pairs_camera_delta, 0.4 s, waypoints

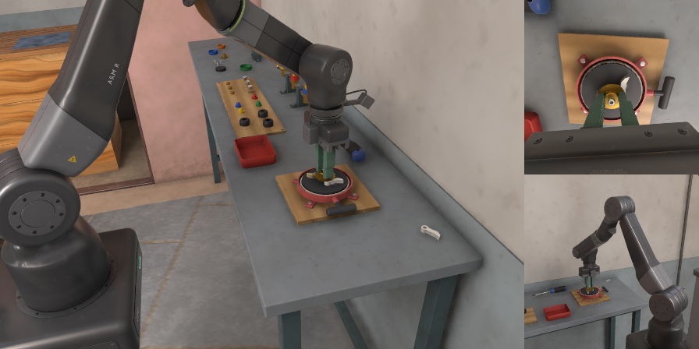R 135 -11 895, 6 85 53, 35 48 -81, 21. Base. Camera 542, -6 -84 -53

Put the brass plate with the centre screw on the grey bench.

position x=-10 y=-31 z=+13 rotation rx=+0.0 ry=-0.8 rz=-0.6 grip=-5 | base forward=+0 left=+0 turn_left=+0.0
